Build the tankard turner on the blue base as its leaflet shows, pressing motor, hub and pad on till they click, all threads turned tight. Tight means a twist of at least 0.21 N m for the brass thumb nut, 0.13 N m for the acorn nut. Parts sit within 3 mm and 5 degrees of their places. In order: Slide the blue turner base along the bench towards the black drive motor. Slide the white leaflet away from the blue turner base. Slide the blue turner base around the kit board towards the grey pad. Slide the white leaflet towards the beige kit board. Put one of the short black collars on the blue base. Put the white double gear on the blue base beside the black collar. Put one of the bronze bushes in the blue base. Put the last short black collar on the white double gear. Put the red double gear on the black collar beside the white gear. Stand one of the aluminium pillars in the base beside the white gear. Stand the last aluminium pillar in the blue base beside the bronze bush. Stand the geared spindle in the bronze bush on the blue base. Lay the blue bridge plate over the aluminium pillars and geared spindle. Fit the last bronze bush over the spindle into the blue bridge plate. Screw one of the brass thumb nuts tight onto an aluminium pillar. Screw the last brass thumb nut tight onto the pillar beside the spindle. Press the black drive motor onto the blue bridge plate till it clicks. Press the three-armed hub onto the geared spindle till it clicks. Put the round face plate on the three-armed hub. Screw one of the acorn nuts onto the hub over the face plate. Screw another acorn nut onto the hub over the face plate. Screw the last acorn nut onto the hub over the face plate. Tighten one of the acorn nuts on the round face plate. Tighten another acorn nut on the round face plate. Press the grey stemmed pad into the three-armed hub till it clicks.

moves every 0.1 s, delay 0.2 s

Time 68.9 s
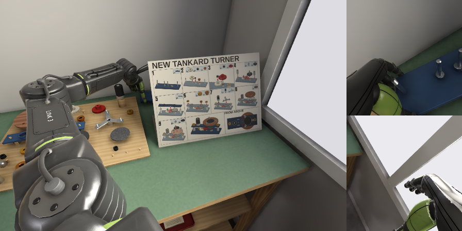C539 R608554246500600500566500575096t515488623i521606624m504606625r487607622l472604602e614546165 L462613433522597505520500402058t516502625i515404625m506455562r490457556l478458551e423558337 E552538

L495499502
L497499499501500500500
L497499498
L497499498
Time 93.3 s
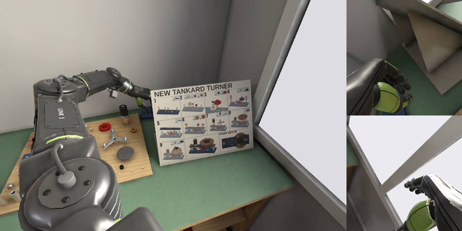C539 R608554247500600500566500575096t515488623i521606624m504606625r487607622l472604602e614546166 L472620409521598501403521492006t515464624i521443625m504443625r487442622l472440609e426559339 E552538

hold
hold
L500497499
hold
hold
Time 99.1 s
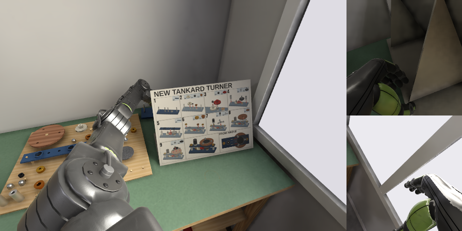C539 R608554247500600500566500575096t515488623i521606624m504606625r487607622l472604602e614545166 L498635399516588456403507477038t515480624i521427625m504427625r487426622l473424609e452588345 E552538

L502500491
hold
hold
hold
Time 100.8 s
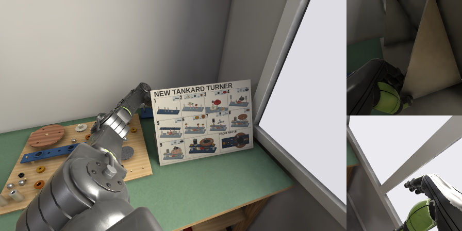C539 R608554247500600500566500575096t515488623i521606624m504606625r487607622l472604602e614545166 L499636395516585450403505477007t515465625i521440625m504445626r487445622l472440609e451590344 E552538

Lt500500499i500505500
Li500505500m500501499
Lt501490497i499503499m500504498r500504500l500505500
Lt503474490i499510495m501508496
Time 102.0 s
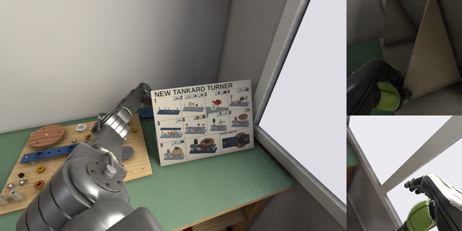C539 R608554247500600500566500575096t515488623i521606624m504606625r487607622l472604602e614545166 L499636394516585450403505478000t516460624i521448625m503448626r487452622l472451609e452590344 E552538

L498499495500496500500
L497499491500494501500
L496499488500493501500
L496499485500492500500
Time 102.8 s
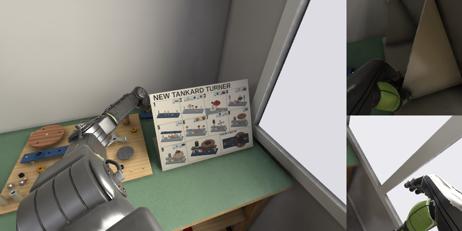C539 R608554247500600500566500575096t515488623i521606624m504606625r487607622l472604602e614545166 L497636387524585453408506462000t515460624i520448625m503448626r486451622l472451609e432593334 E552538

L500499481499490500500
L501499480499490500500
L502499480500490500500
L502499481500491500500
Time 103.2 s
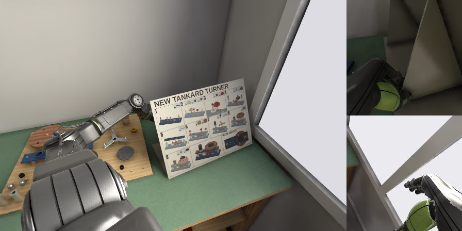C539 R608554247500600500566500575096t515488623i521606624m504606625r487607622l472604602e614546166 L498637380531585457414506449000t516460624i521448625m506448626r487451622l472451609e421593325 E552538

L502499483499492500500
L502499488499494500500
L502498492499496500500
Li499517491m499516491
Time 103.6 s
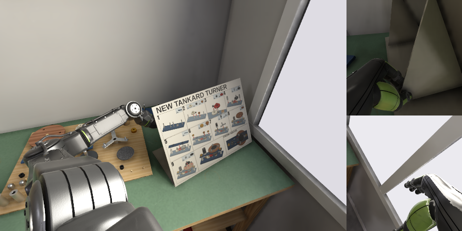C539 R608554247500600500566500575096t515488623i521606624m504606625r487607622l472604602e614546167 L499637373536585462421506439000t516460624i521448625m506448626r487451622l472451609e416594318 E552538

L500498498
hold
hold
hold
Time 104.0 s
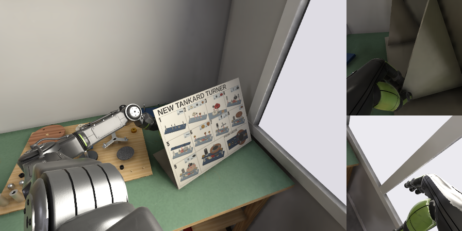C539 R608554247500600500566500575096t515488623i521606624m504606625r487607622l472604602e614546167 L499637372537585462423506437000t515460624i521448624m504448626r487451622l472451609e415595317 E552538

L500499499
L500500499
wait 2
L500500496500497500500
L501500493500495500500
L502500488499493500500
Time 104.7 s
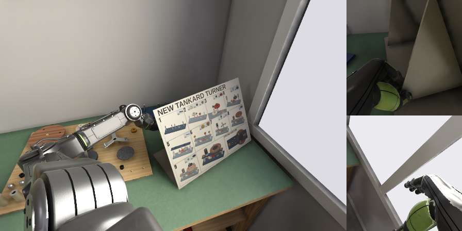C539 R608554247500600500566500575096t515488623i521606624m504606625r487607622l472604602e614546167 L499637371537585463423506436000t515460624i521449624m504448626r487451622l472451609e415595317 E552538

L504500484499491500500t503463479i499516492r502509495e489496488
L505500481499489500500e488496486
L506500479499488500500e489498484
L508500479499487500500e491501484
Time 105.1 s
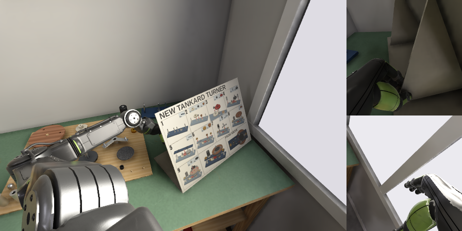C539 R608554247500600500566500575096t515488623i521606624m504606625r487607622l472604602e614546167 L501637366542585468432506427000t515460624i521449624m503448627r487450622l472451609e411594312 E552538

L510500479499486500500
L511501479499486500500
L512501479498487500500
L514501479498487500500
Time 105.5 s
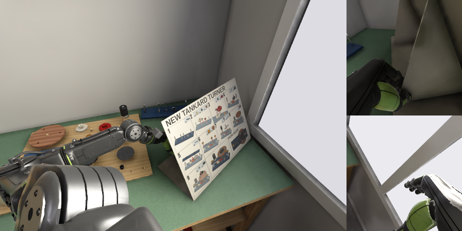C539 R608554247500600500566500575096t515488623i521606624m504606625r487607622l472604602e614546167 L505637358547585477447507416000t514460624i521449624m503447627r487449623l472451609e408596305 E552538

L517501479499487500500i499515492m502517489
L519501479499487500500
L520501480499486500500
L521501481499486500500
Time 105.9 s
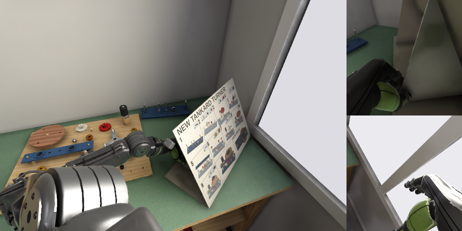C539 R608554247500600500566500575096t515488623i521606624m504606625r487607622l472604602e614546167 L512637350550585486463506407000t514460624i520449624m503447627r487448623l472451609e413608297 E552538

L524501482498486500500
L527501484498487499500t505462479i500513494r503512494
L531501487499487499500t508459477i500516492m502514493r502508496e543531487
L535501490500487499500e548529488
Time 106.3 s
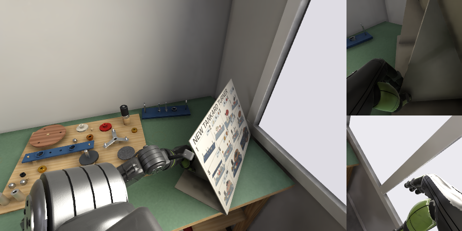C538 R608554247500600500566500575096t515488623i521606624m504606625r487607622l472604602e615546168 L521637343552585495481505402000t512463624i520452623m504449626r487449622l472451609e427622290 E552538

L539502494500487499500i499512493m502511494r501505497e552527487
L541504496500487499500t513455476e555523486
L541502497501487499500t520456478e553518487
L540502500502489498500i500505497l505503499e543511496
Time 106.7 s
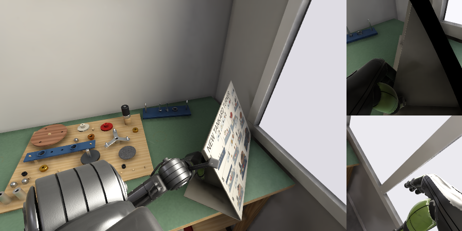C538 R609554248500600500566500575096t515488623i521606624m504606625r487607622l472604602e616546169 L533636338551586504501504400000t495466622i520460619m503455623r488450621l469450610e448633285 E552538

L538503504502491497500t527454480r500503499e533506505
L499502506499502500500t529453480e492499498
Lm501501499
Lt523457480i500508496m502508495r501507497l505502499
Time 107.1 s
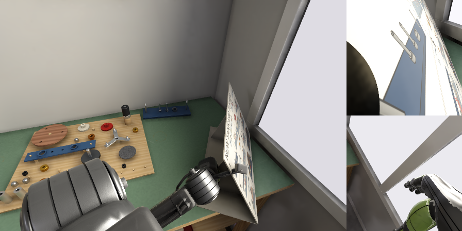C538 R609554248500600500566500575096t515488623i521606624m504606625r487607622l472604602e615546170 L539636336549587508511503401000t495465622i519459619m503455623r487450622l466450610e458636284 E552538

Lt523456479i501507496m502507496r501506497l505501499
hold
L500500500t522457479i500508495r502507497
L503500498t521458479i500510494m497509495e498499502
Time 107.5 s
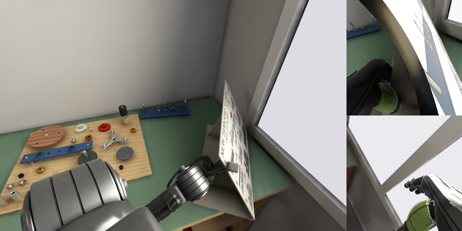C538 R608554247500600500566500575096t515488623i521606624m504606625r487607622l472604602e614546167 L536636335549587506509502400000t498463622i519457621m508453624r487447622l469451609e454635282 E552538

L505500495r502509496e499499506
L509500491e501499508
L512500487501501500500m497511493e506501504
L515500484501502500500e510502500
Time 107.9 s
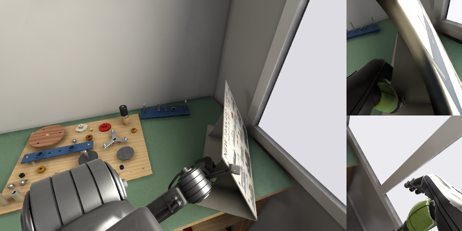C539 R608554247500600500566500575096t515488623i521606624m504606625r487607622l472604602e614546167 L538637332549587507509503400000t499462622i521455621m508452624r488447623l470451609e454635283 E552538

L517500482500503500500e510502504
L520499483500504499500t518460480i498514492l502501500e511500510
L521499487500504499500e513501509
L523500492500505500500e516501507
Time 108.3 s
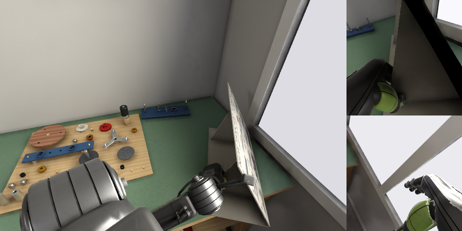C538 R608554247500600500566500575096t515488623i521606624m504606625r487607622l472604602e614546168 L546637326549587506505503400000t500462623i521454622m506451625r488448623l470452609e458635286 E552538

L500501503500500500500i499516490r501507496l502499500
L501501503500500500500
hold
hold
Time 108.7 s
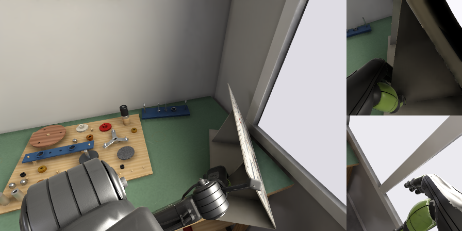C538 R608554248500600500566500575096t515488623i521606624m504606625r487607622l472604602e614546168 L547637325549587506505504400000t500462623i520454622m506451625r488448622l470452609e459636286 E552538

hold
L501501502500500500500t517460480r501506497l500500501
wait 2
L499501503500500500500
L494501506500499500500
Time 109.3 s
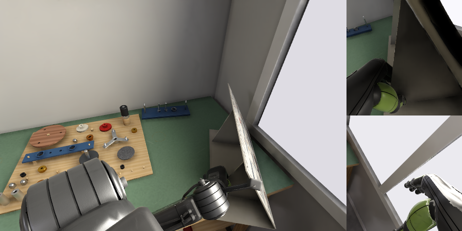C538 R608554248500600500566500575096t515488623i521606624m504606625r487607622l472604602e614546168 L546637325549587506506503400000t500462623i520454622m506451625r488448622l470451610e459636287 E552538

L490500510499498500500e494500494
L486500514500498500500t516460480i499517490m499513492e492500492
L482499518500497500500e490500491
L479499521e487499490
L477499524500496500500e486499491
L474499527e483498491
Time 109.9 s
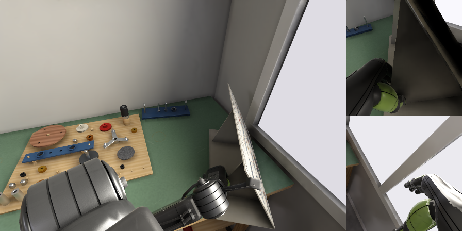C538 R608554248500600500566500575096t515488623i521606624m504606625r487607622l472604602e614546168 L546637326549587506506503400000t500462623i521454622m506451625r488448622l470451610e459636287 E552538

L472499529t515460480e482498491
L469499532e480498490
L466499534e480498488
L465499535e480498486
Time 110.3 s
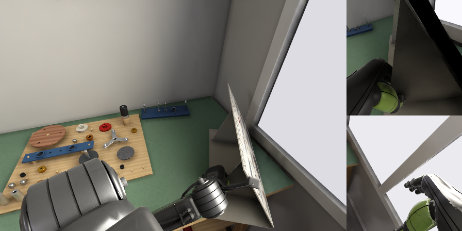C538 R608554248500600500566500575096t515488623i521606624m504606625r487607622l472604602e614546168 L545637326548587506506503400000t500462622i521454622m506451625r488448622l470451610e459636286 E552538

hold
L466499534500497500500e481498485
Le481498485
Lt515461481r501506497l500500499
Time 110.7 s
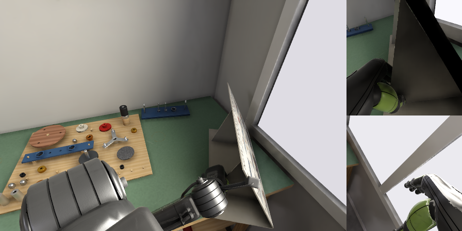C538 R608554248500600500566500575096t515488623i521606624m504606625r487607622l472604602e614546168 L544637327548587506507503400000t500462622i521454622m506451625r488448622l470451610e458636286 E552538

L467499531500497499500
B501493500
L500500500499500500500
Lt514461481i499517489r500506498
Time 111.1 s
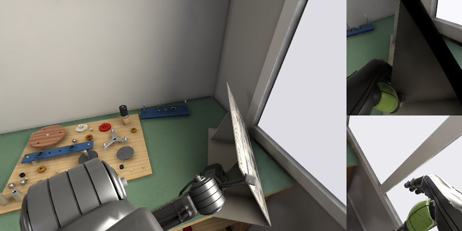C538 R608554248500600500566500575096t515488623i521606624m504606625r487607622l472604602e614546168 L544637327549587506507502400000t500462622i521454622m506451625r488447622l470451609e457635286 E552538

Lr500505498l503502499
hold
Lr501507497l504502500
R500500502
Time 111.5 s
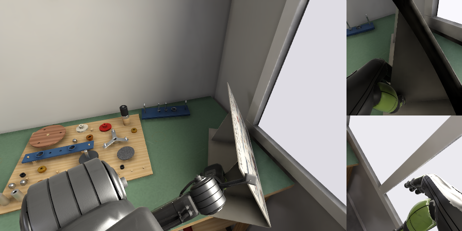C538 R608554247500600500566500575096t515488623i521606624m504606625r487607622l472604602e614546168 L544637327548588505508502400000t499462622i520454622m506451625r488447622l470451609e458635286 E552538

L502500501500501499500
L502500501
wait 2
L500500502500500500500
Lt513462481m500513491l505501499
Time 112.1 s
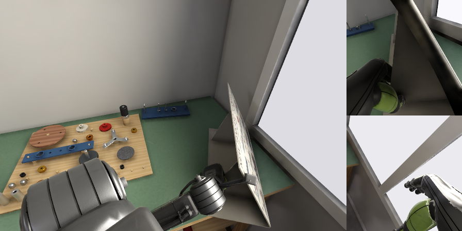C538 R608554247500600500566500575096t515488623i521606624m504606625r487607622l472604602e614546168 L544637327548588505507502400000t499462622i520454622m506451625r488447622l470452610e458635286 E552538

hold
hold
hold
hold
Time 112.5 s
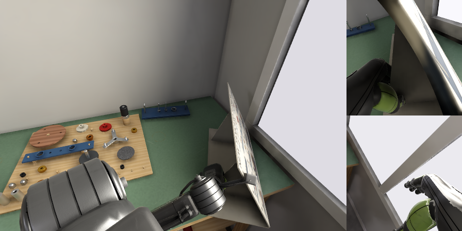C538 R608554248500600500566500575096t515488623i521606624m504606625r487607622l472604602e614546168 L544637327547588505508502400000t499462622i520455621m503452624r488447622l469451609e458635286 E552538

R501496503e500496499 L502496502t513462482i499517489l507501499e500496500
R501491503e500492499 L502491502e500491500
R500491502e500491499 L501490501e499490500
R499496500
Lm502513492l508500499
